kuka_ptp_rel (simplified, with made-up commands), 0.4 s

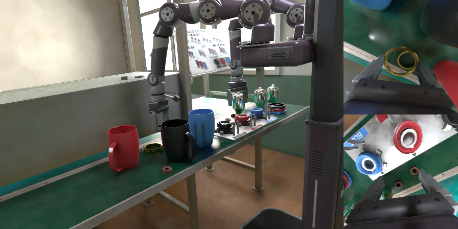R joints -6 61 21 100 9 -1 17, 387 -157 865, -1 0 -100, 34 94 -1, 94. L joints 27 79 -6 91 -2 15 -5, 439 381 858, 0 1 -100, -34 94 1, 87. Torso joints 871. Base. Camera -446 1026 1197, 75 -61 -25, -65 -76 -9

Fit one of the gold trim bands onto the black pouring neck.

R: PTP_REL {A1 -0.01, A2 0.16, A3 -0.31, A4 0.19, A5 0.19, A6 -0.04, A7 -0.18}
L: PTP_REL {A1 -7.45, A2 -15.44, A3 3.66, A4 18.07, A5 -0.71, A6 -6.24, A7 8.17}
L: GRIP(82.6)
